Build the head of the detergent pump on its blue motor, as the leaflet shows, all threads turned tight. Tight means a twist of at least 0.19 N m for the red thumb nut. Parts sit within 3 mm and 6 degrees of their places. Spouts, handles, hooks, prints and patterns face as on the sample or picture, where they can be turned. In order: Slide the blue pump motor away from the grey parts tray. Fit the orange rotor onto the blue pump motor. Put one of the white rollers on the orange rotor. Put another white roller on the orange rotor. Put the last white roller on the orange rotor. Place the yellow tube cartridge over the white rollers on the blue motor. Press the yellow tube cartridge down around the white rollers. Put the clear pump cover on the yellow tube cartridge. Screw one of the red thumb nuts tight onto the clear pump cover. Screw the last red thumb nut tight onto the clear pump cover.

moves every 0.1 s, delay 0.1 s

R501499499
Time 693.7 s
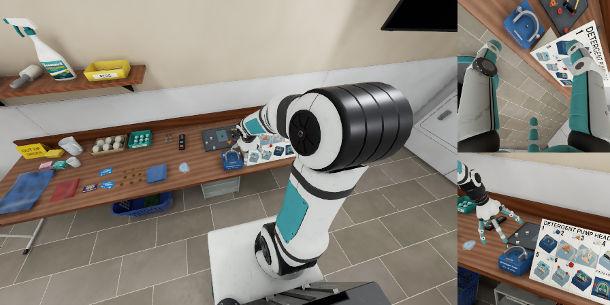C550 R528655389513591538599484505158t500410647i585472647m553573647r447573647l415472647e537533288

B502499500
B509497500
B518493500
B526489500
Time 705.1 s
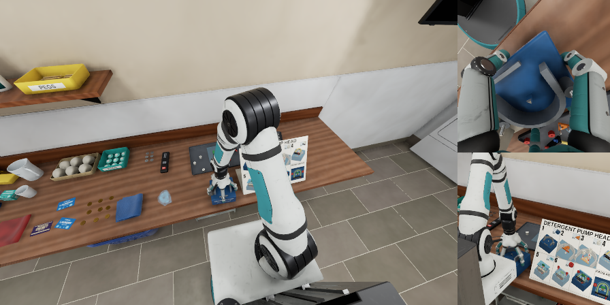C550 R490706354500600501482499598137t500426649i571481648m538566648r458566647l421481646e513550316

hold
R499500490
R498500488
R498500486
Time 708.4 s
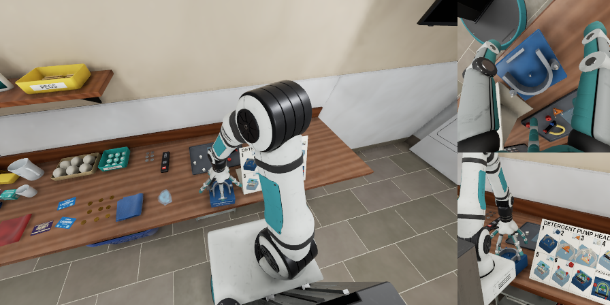C550 R490688353500600500483500599158t500410646i608465633m552573647r447573646l395466636e520541304

hold
R496497507500502500500t500504500m498497500r502497500
R490495515500504500500t500507500m496494500r504494500
R485495522500505500500t500509500m495492500r506492500
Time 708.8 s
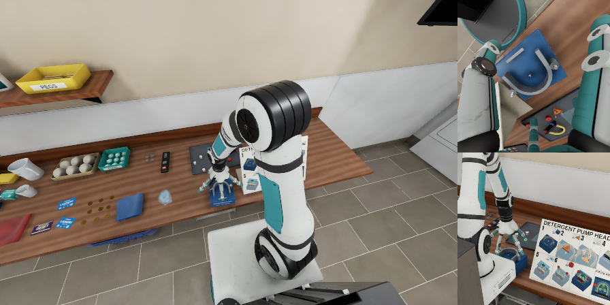C550 R489687355500600500484500599158t500411647i612464630m552572647r448572647l389464631e519541305

R483497526500504500500t500510500m495492499r506492500
R482498528500504500500t500509500m494492499r506492500
R483499529500505500500t500507500m494492500r506492500
R485499530500506501500t500506500m494492500r506491500
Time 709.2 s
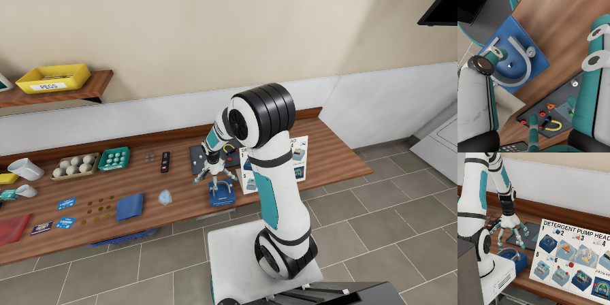C550 R481686365501600500491500600136t500424647i612464629m545561647r455562647l389464631e516545310

R488499531501508501500t500506500m494491500r507491500
R494498533501509500500t500506500m493491500r507491500
R500499533500509500500t500507500m493491500r507491500
R507499533500510501500t500508500m493491500r507491500
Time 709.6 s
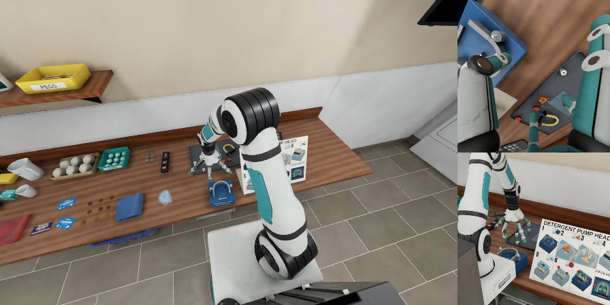C550 R476686379500600500502500600113t500432647i612464629m537551647r463551647l389464631e513551318

R512499532501510501500t500508500m493490500r507490500
R517499530501509500500t500508500m493490500r507490500
R520500528501508500500t500508500m493490500r507490500
R521505526500509500500t500509500m493491500r507491500
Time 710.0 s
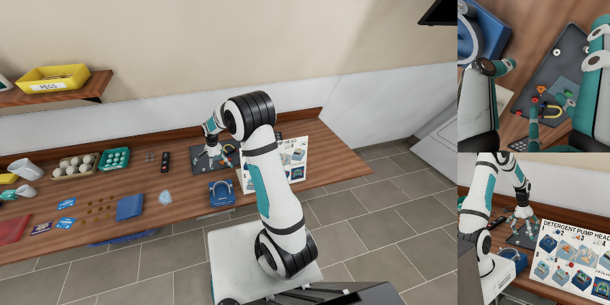C550 R480686393500600500516500599088t500442647i612464629m529540647r472539647l389464631e514556325

R521510524500510500500t500510500m493491500r507491500
R518517521501509500500t500510500m494491500r507491500
R515523517501508500500t500511500m493490500r507490500
R511529512500507500500t500511500m493490500r507490500
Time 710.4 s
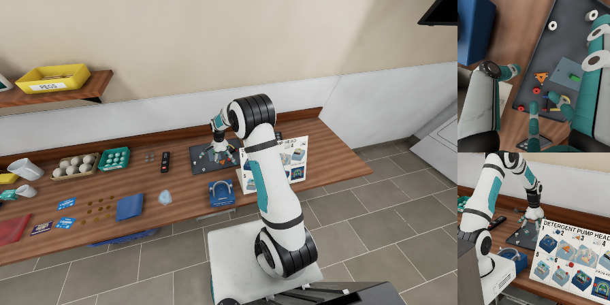C550 R488691404500600500530500596062t500454647i612464629m521529647r480529647l389464631e517562332

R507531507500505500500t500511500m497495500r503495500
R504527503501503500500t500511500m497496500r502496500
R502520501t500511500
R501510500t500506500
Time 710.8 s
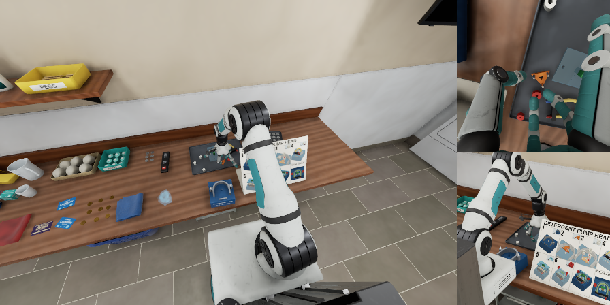C550 R491704408500600500537500593039t500468647i612464629m515521647r485520647l389464631e516570338

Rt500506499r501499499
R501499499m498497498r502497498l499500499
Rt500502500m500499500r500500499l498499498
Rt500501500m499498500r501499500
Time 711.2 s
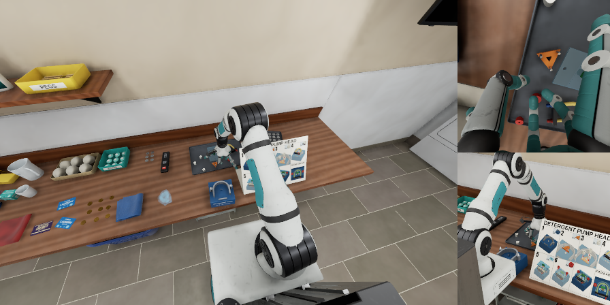C550 R491707408500600500537500593030t500476646i612464629m513519647r487518646l389464631e516572340

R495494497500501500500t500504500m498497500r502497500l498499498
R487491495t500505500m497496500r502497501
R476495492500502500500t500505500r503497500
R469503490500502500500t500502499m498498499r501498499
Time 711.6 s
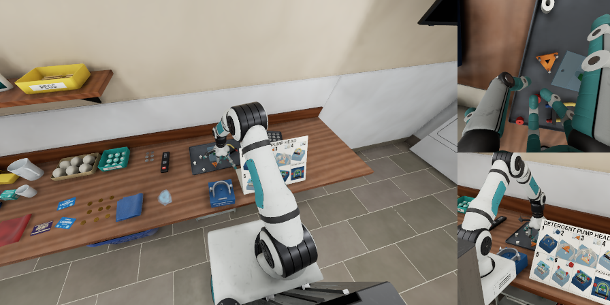C550 R488705407500600500538500592024t500480646i612464629m511516647r488516646l387463629e514571339

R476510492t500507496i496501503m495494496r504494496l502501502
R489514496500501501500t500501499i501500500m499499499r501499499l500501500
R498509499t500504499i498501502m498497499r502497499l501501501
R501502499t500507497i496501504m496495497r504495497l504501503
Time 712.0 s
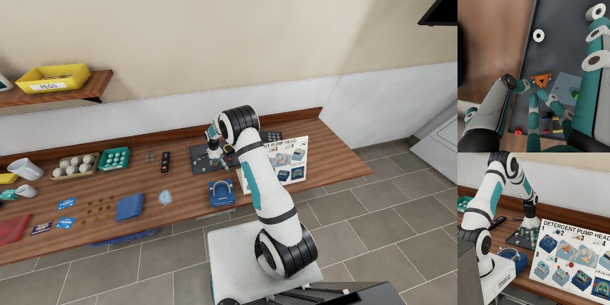C550 R479709405500600500540500592013t500486644i610464631m508511645r491512644l388464630e509574339

Rt500510495i494502505m495492495r505493496l506501505
Rt500495503i503499497m503504503r498503503l498499498
R501500499m504506504r497506504
R501506500
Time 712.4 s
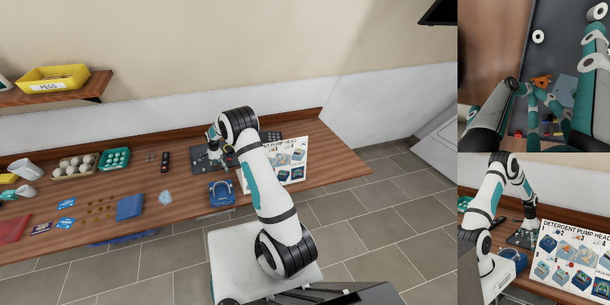C550 R478709404500600500541500591004t500491642i607465634m507507643r493508643l392465633e509575339

R501511500t500499501m500501501r500501501
R501511499t500504500m497497500r502497500
R501507499t500505500r503496500
R501504499t500504500m497496500r503496500
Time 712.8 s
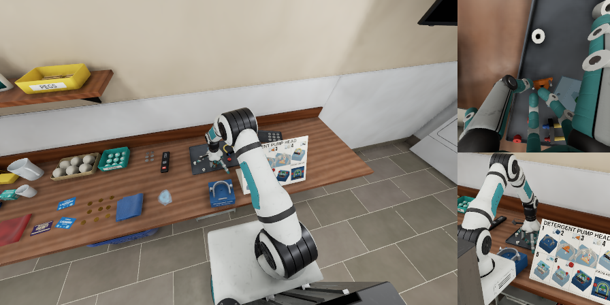C550 R478713404500600500541500591014t500485646i613463629m509512647r491512647l388464630e509577340

Rt500504500m497496500r503496500
Rt500504500m497496500r503496500
Rt500504500m496495501r504495500
Rt500501500m497497501r504495502
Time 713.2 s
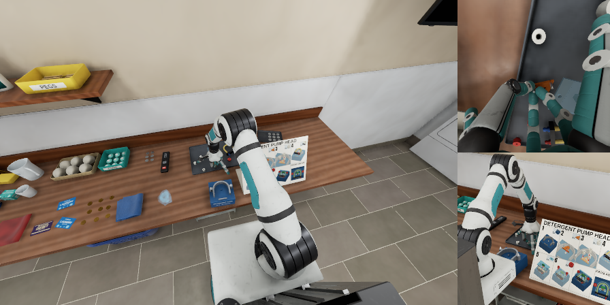C550 R478715404500600500541500591005t500490647i613463629m506508647r494508647l388464629e508578340

Rt500504497i499500501m497496496r503496496l501500501
Rt500509494i495502504m495493493r505494493l506502505
Rt500513492i494502505m493492492r506493491
R501497499i494502505m494493494l506502505
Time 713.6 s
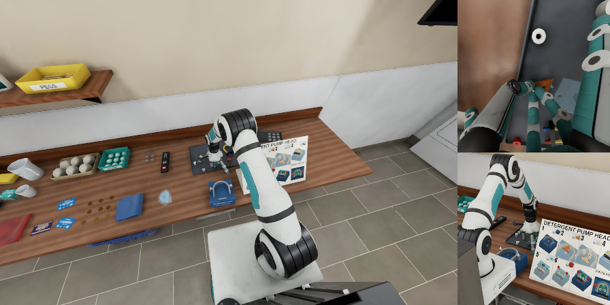C550 R478715404500600500541500591002t500490647i611464630m506506647r495506648l389464631e508578340

R501487499500499500500t500510494i494502505l506502505
R501476499i494502505m494492494r506492494l506502505
R501462496500495500500i494502504l506502504
R501452491500489500500i494502504r505492494l506502504
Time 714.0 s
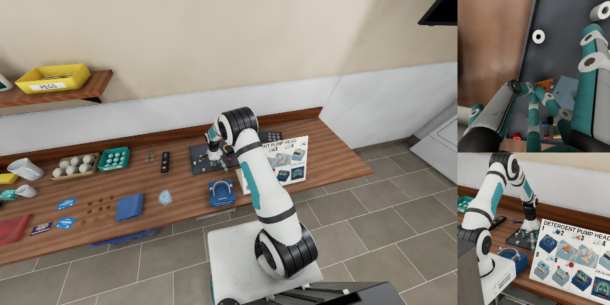C550 R478710404500600500540500592001t500491646i604466637m505507647r495507647l397466637e509575339

R502449480500482500500i493502504l506502504
R503455467500476500500i493502504l507502504
R503468455500472500500i493502504
R504482447499472499500i494502503m495492494
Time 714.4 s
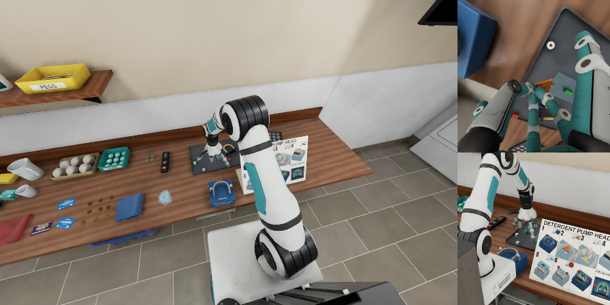C550 R479690396500600501515499599001t500492646i596469641m505507647r494507647l404469642e513559327

R506492443499475499500i495502503l503501501
R508497443500477500500
R514499443500477500500l503501501
R521500446499477500500
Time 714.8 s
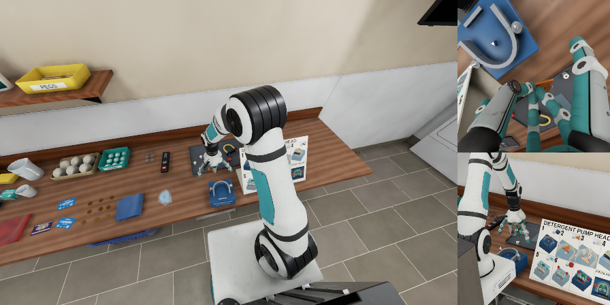C550 R481685373500600501477499597001t500492646i590471645m505507646r494507646l409470644e516547313

R529503453499480500500
R532506462499484500500
R525511476499489500500
R514514488499494500500
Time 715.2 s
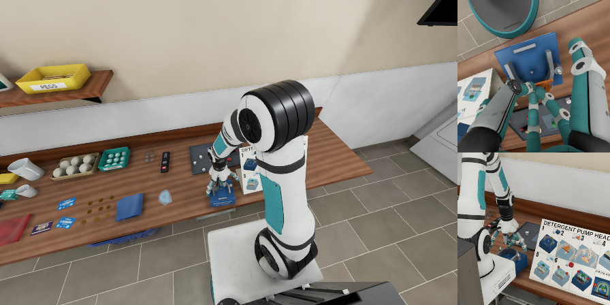C550 R492687353500600501449499586001t500492646i589471645m505507646r495507646l411471645e521540303

R505510495
hold
hold
hold
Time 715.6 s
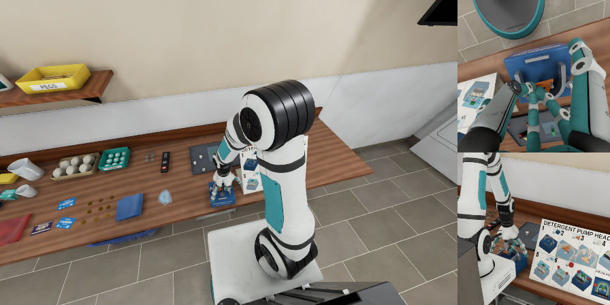C550 R495691349500600500444500583001t500492646i589471645m505507646r495507646l411471645e521541304

R502502499500503500500
R501505499501505500500
R501505499501506500500
R501504499500505501500
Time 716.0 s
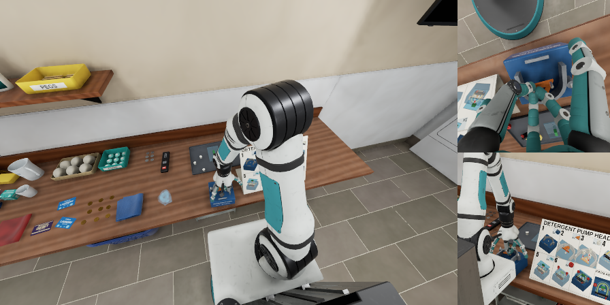C550 R495692349500600500447500585001t500492646i589471645m505507646r495507646l411471645e521541305

R501504499500503501500
R501505499
R501505499
R501505499
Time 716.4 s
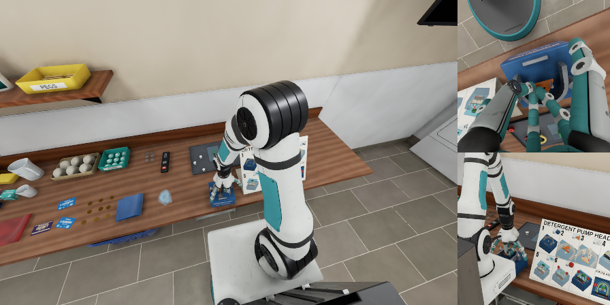C550 R495694349499600500452499588001t500492646i589471645m505507646r495507646l411471645e520542307

R501506499
R501506499
hold
hold
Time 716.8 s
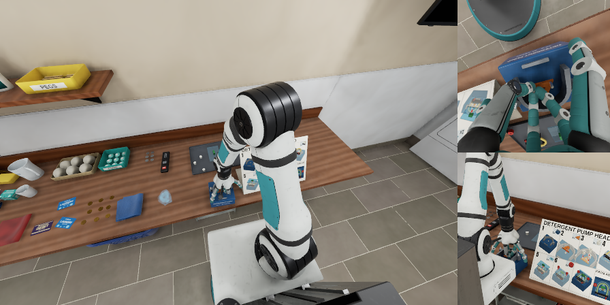C550 R495697349499600500452499587001t500492646i589471645m505507646r495507646l411471645e518544309

R501500500
hold
Rt500508496m496494497r504494496
Rt500503499m499498499r501498499
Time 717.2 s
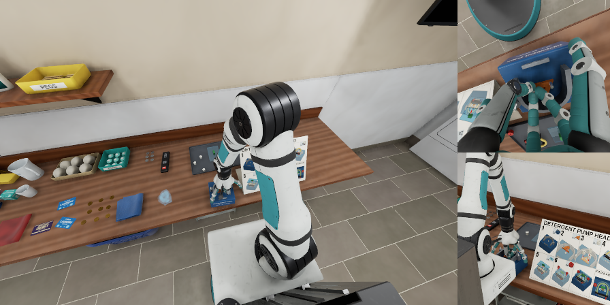C550 R495697349499600500452499587001t500491646i589471645m505506646r494507646l411471645e518544310

Rt500500499m500501500r500501500
Rt500500499r500501500
Rt500500499m501502500r500501500
Rt500499500r499501500
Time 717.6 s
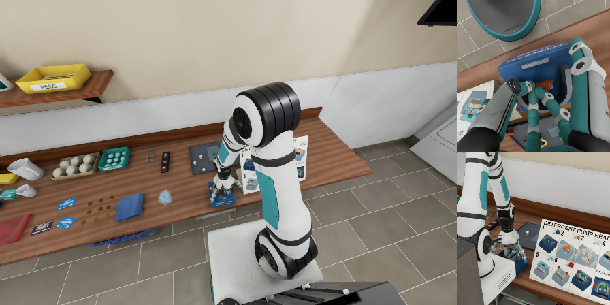C550 R495697349499600500452499587003t500490646i589471645m505506646r494507647l411471645e518544310

Rt500498500m503504501r498503500
Rt500497500m504505501r497504500
Rt500498499m504506501r498503500
Rm504506502
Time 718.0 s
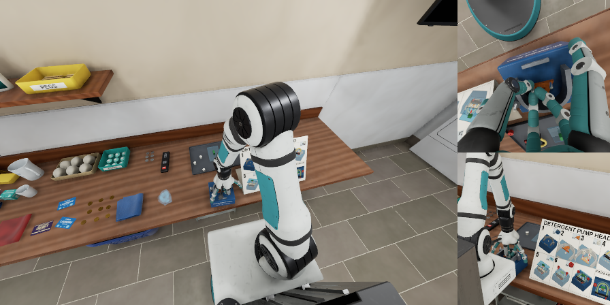C550 R495698349499600500452499587007t500487646i589471645m506507645r492510646l411471645e518544310

R501497499m505507503
R501489499t500496501i512496493m508512503r498504500l489497494
R498481501500499500500t500493501i513496492m510514503r496506500l487496492
R484478508500497500500t500493501i513496492m504507501l484495490
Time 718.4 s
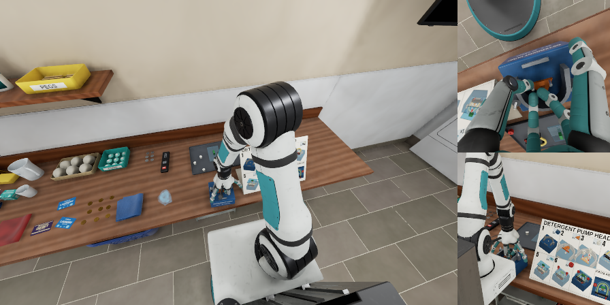C550 R495696349499600500452499587015t500485646i591471644m510513646r491512646l408470644e519543308

R469482517500494500500i512496491m500501500l487496491
R462490529500490499500i510496492m498497499l490497492
R463496539500487500500i508497493l494498495
R468499546500487500500i505498496
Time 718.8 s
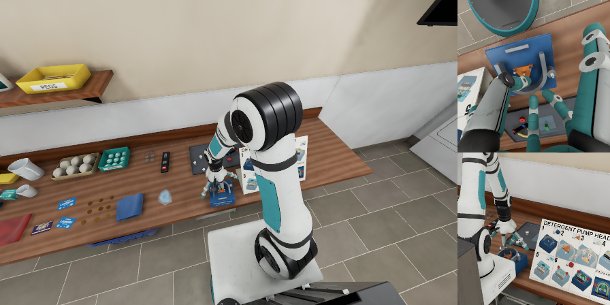C549 R483689357500600501444500583028t500479647i607465634m514519647r487517646l391465632e516543307

R473499549500489500500m499499500
R476499550500490500500
R477499550500491501500
R478499551501491501500
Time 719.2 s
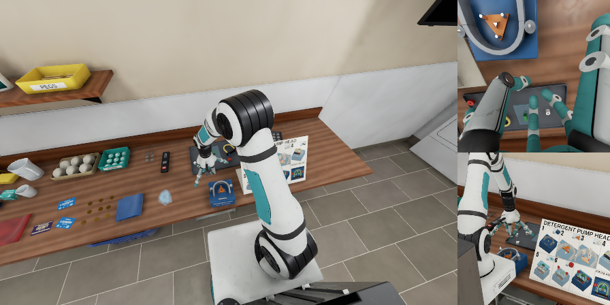C550 R470688377501600500430501571027t500478647i613463629m513517646r487517647l388464629e509553318

R479500551501491500500
R479503551501490500500
R479507551501489501500
R480513550501488501500
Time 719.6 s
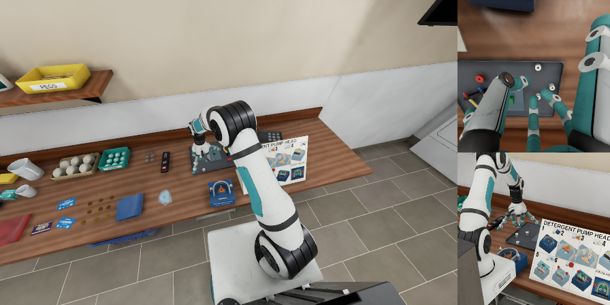C550 R460689400501600500421501561027t500478647i613463629m513517646r487517647l388464630e504566330

R482520546501488500500
R485530537501489500500
R489536527501490501500
R495532515501493501500
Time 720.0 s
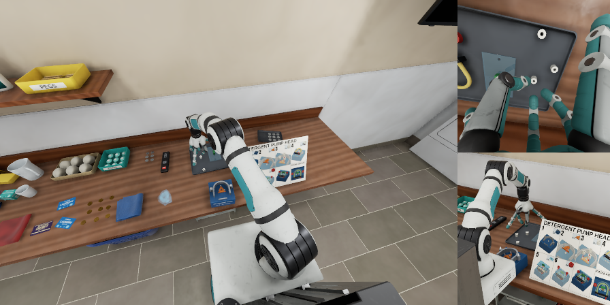C550 R452698419501600499411501546027t500478647i613463629m513517646r487517647l388464630e499590341

R499523505
R501511500
hold
hold
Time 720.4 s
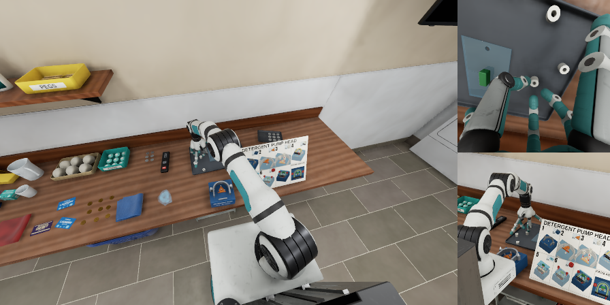C550 R450709423500600500408500540027t500478647i613463629m513517646r487517647l388464630e497602344

hold
hold
R500507499
R499514499500499500500t500502500m499499500r501499500
R500514499t500505500m497496500r503496500
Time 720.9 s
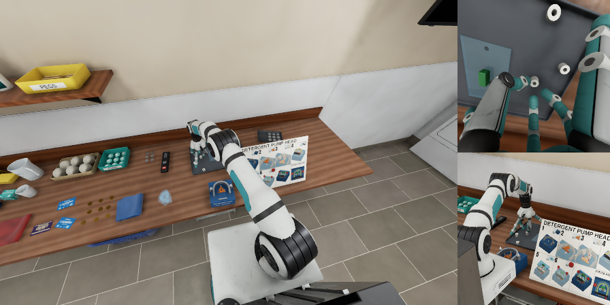C550 R450710423500600500408500540027t500478647i613463629m513517646r487517647l388464630e497602344

R501509499t500505500
R501504499t500506500m497496500r503496500
Rt500503500
Rt500504498m498497498r502497498l501500501
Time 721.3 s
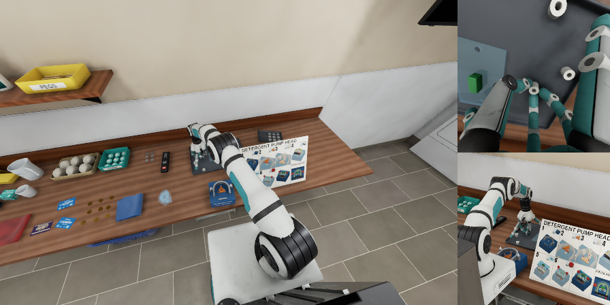C550 R450715423500600500408500539017t500484647i613463629m510514647r490513647l388464630e497606345

Rt500506496i497501503m496495497r504495497l505502505
Rt500508495i493502506m495494496r505494496l506502505
Ri493503506l506502505
R502496499i493502505m496494496l506502505
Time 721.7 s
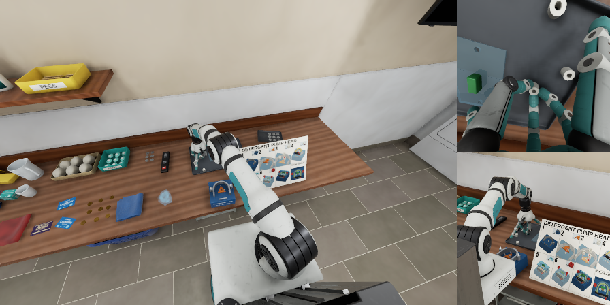C550 R450715423500600500408500539014t500486646i610464632m509513646r491512646l391465633e497606345

R502487499i494502505l506502505
R502475498500499500500i494502504l506502505
R504461494500494500500i494502504l504501503
R507451488500489500500
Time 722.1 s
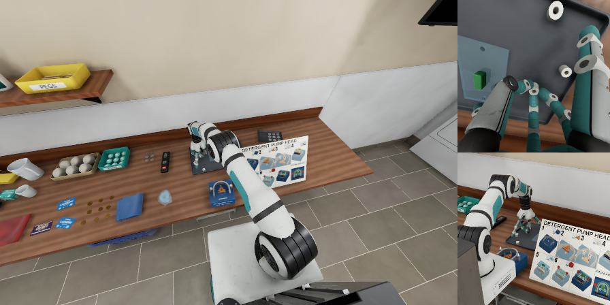C550 R450710423500600500408500539014t500486646i602467639m509512646r491512646l398467639e497602344

R513451478500484500500i495502503
R519458468500480500500
R525468459500478500500i495502503m495494496
R528476453499478500500
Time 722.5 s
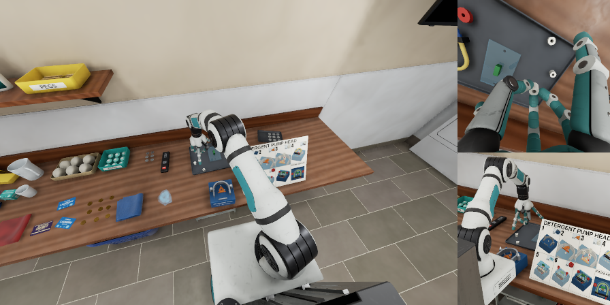C550 R455691414500600501401500517014t500486646i595469642m509512646r491512646l400467640e501579337

R530485449499479500500
R531492448499481499500
R532497448499484499500
R531499448499487500500
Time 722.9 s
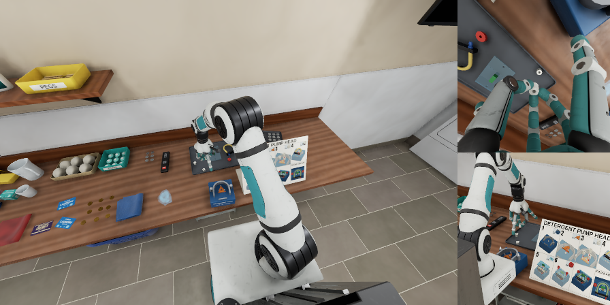C550 R467684394500600501401500486014t500486646i593470644m509512646r491512646l400467640e509558324

R531501447499488500500
R531502447499487499500
R530504450500486499500
R528507454500486500500
